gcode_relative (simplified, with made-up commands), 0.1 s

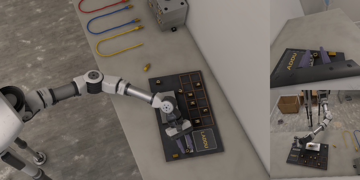R 709 -581 915, -21 -81 -54, -97 25 0, 33. Camera 274 -729 2444, 27 31 -91, 74 -67 -1

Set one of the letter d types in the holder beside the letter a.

G91 G1 X0.6 Y-0.8 Z-3.9 A0.2 B-0.4 C-0.5 S33.0
